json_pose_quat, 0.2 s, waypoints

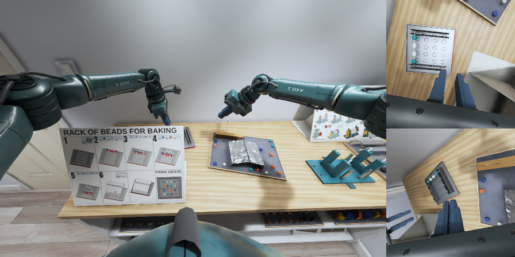R 624 -154 204, 27 55 -79, -10 -80 -59, 1. L 602 88 184, 2 -21 -98, -100 -8 0, 18. Base. Camera 114 -4 571, 76 -3 -65, -4 -100 0
{"right": {"position": [0.624, -0.154, 0.204], "rotation": [0.300, -0.943, 0.089, -0.115], "gripper": 0.001}, "left": {"position": [0.602, 0.088, 0.184], "rotation": [0.070, 0.729, -0.676, 0.078], "gripper": 0.018}, "base": [0.000, 0.000, 0.000]}

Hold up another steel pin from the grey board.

{"right": {"position": [0.614, -0.131, 0.201], "rotation": [0.373, -0.917, 0.097, -0.102], "gripper": 0.000}, "left": {"position": [0.602, 0.089, 0.184]}}
